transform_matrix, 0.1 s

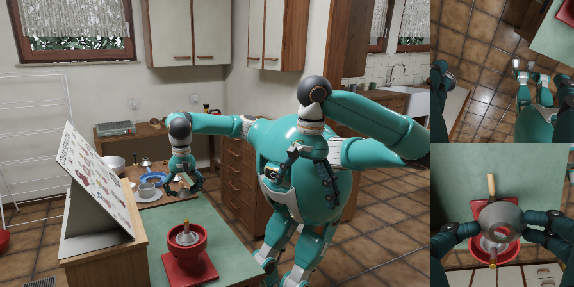R 540 -61 211, -1 1 -100, -95 30 1, 47, tips 0 -33 131, 12 31 131, -12 31 131. L 441 337 357, 0 -1 -100, 9 -100 1, 126, tips 0 75 145, 12 -74 147, -12 -74 147. Base. Camera 983 697 685, -58 -75 -32, -79 61 -1
right matrix: -0.300 -0.954 -0.009 0.540 -0.954 0.300 0.007 -0.061 -0.004 0.011 -1.000 0.211; gripper: 0.047; thumb: 0.000 -0.033 0.131; index: 0.012 0.031 0.131; middle: -0.012 0.031 0.131
left matrix: 0.996 0.086 -0.001 0.441 0.086 -0.996 -0.007 0.337 -0.002 0.007 -1.000 0.357; gripper: 0.126; thumb: 0.000 0.075 0.145; index: 0.012 -0.074 0.147; middle: -0.012 -0.074 0.147
base: 0.000 0.000 0.000

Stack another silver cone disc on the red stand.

right matrix: -0.285 -0.959 -0.001 0.570 -0.959 0.285 0.009 -0.007 -0.009 0.004 -1.000 0.207; gripper: 0.032; thumb: 0.000 -0.029 0.130; index: 0.012 0.028 0.130; middle: -0.012 0.028 0.131
left matrix: 0.996 0.086 -0.002 0.440 0.086 -0.996 -0.008 0.337 -0.002 0.008 -1.000 0.356
